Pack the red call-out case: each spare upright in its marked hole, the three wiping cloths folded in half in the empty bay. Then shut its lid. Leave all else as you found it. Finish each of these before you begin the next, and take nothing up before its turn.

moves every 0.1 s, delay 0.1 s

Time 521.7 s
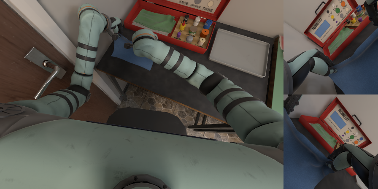C572 R508616344507599515541484590000t513535603i517545605m504543604e560594283 L467612364506599514458515410000t513468605i518456606m503459607e427610281 E508566

R506482502502500499500 L505486502502500499500
R506482503503500499500 L505487502503500499500
R507483503503500498500 L505487502503500499500
R506485502502500498500 L505487502503500499500
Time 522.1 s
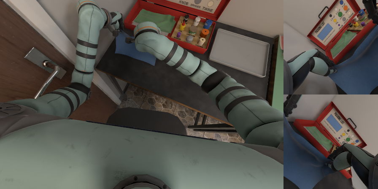C572 R510609346508598518541480589000t513535603i517545605m504543604e561593284 L469607365508598518459519411000t513468605i518456606m503459607e429609283 E508566

R505486502502500499500 L504489502503500499500
R505487502502500500500 L504490501502500499500
R504489502502501499500 L503491501502500499500
R503492501 L502494500
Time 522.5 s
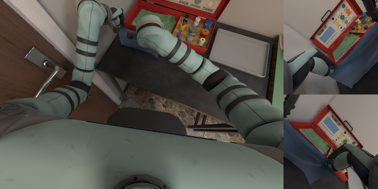C572 R513603347510597521541477588000t513535603i517545605m504543604e562592285 L471603367510597521459523412000t513468605i518456606m503459607e430608284 E508566

R502495500501500500500 L501496500
L501497499
L501498499
R500498499
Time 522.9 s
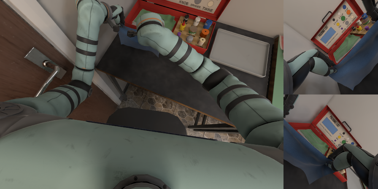C572 R513602348510597522541476588000t513535603i517545605m504543604e562591285 L471602367510597522459524412000t513468605i518456606m503459607e430608285 E508566

hold
hold
hold
hold
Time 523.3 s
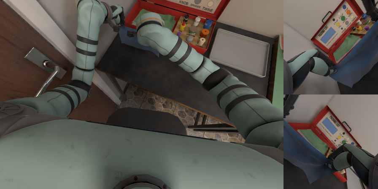C572 R513602348510597522541476588000t513535603i517545605m504543604e561591285 L471602367510597522459524412000t513468605i518456606m503459607e430608285 E508566

hold
hold
hold
hold
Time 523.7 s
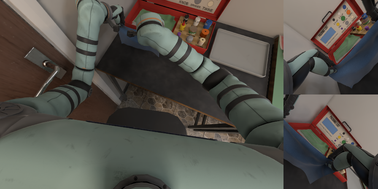C572 R513602348510597522541476588000t513535603i517545605m504543604e561591285 L471602367510597522459524412000t513468605i518456606m503459607e430608285 E508566

hold
hold
B494500500
B480499500
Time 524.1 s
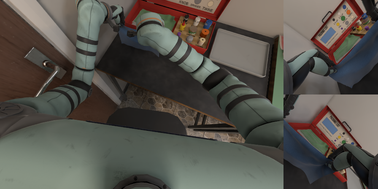C573 R513602348510597522541476588000t513535603i517545605m504543604e561591285 L471602367510597522459524412000t513468605i518456606m503459607e430608285 E508566

B466499500
L500493491 B458499500
B458499500
B468499500
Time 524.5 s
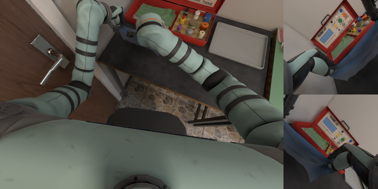C572 R513601347510597522541476588000t513535603i517545605m504543604e561592287 L471601366510597522459524412000t513468605i518456606m503459607e430608287 E508566

R502502505 B484500500
hold
hold
hold
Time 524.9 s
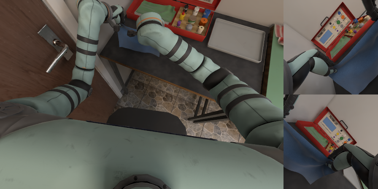C572 R513602349510597522541476588000t513535603i517545605m504543604e562591286 L472602368510597522459524412000t513468605i518456606m503459607e430607286 E508566

hold
hold
hold
hold
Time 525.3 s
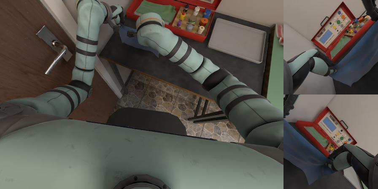C572 R513602348510597522541476588000t513535603i517545605m504543604e561591286 L471601367510597522459524412000t513468605i518456606m503459607e430608286 E508566

hold
hold
hold
hold
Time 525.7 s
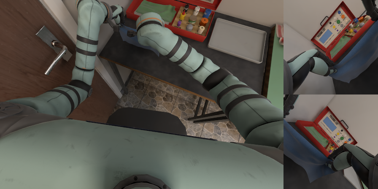C573 R513602348510597522541476588000t513535603i517545605m504543604e561591285 L471602367510597522459524412000t513468605i518456606m503459607e430608285 E508566

R501499499 L501499499
R501502501 L501502501
R502504503499500500500 L502504503499500500500
R503506504 L503506504
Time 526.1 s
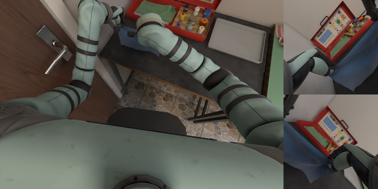C572 R513603349510597522541476588000t513535603i517545605m504543604e562591286 L472603368510597521459524412000t513468605i518456606m503459607e430608285 E508566

R504507506499500501500 L504507506499500501500
R505507508 L505507508
R507507511499500501500 L506506511499500501500
R507505513498500501500 L507505513
